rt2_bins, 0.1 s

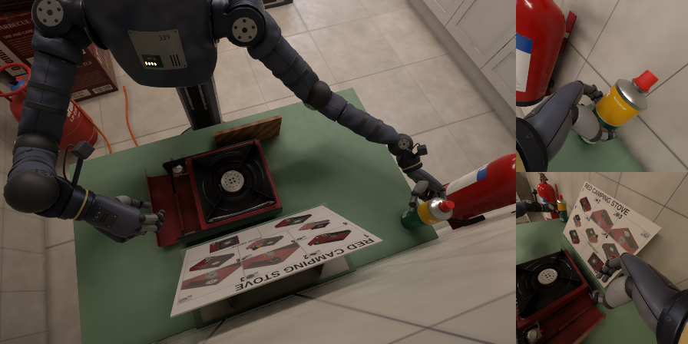R 531 0 293, -31 26 -91, 64 77 0, 24, tips 15 27 124, 23 66 126, 6 66 125, -10 41 66, -21 39 59. L 513 764 91, 91 -22 -34, -23 -97 0, 59, tips 15 -5 125, 23 -80 125, 7 -79 125, -9 -41 57, -21 -41 52. Base. Camera 696 232 902, -38 2 -92, 4 100 1

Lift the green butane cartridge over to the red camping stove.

0 128 128 128 128 128 128 191 128 128 128 128 128 128 128 128 128 128 128 128 128 128 128 127 126 134 128 130 123 137 128 128 128 128 128 128 128 128 128 127 127 128 128 128 128 128 128 128
